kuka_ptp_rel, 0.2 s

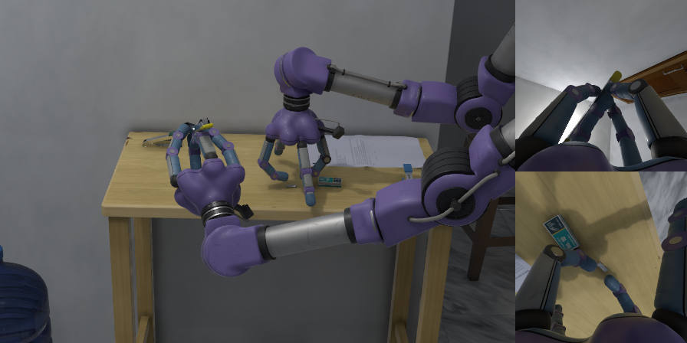R joints 14 17 89 64 -129 29, 549 -380 19, 0 0 -100, 95 30 0, 26, tips 0 -24 161, 143 0 161, 0 22 160, -143 0 160. L joints 37 -8 33 148 -91 -96, 733 -64 252, 33 -81 49, 18 -45 -87, 0, tips 0 25 179, 15 0 180, -1 15 155, -17 1 181. Camera 514 1433 853, 6 -91 -41, -100 -8 2

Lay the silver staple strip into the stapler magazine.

R: PTP_REL {A1 0.20, A2 -0.34, A3 -0.77, A4 -0.98, A5 0.92, A6 -0.81}
R: GRIP(28.6)
R: SET_thumb({thumb_x 0.0, thumb_y -0.9, thumb_z 1.0})
R: SET_middle({middle_x 0.0, middle_y 1.8, middle_z 2.3})
R: SET_ring({ring_x -2.4, ring_y 0.0, ring_z -1.6})
L: PTP_REL {A1 -0.04, A2 0.00, A3 0.07, A4 -0.02, A5 0.02, A6 0.02}
L: GRIP(0.1)
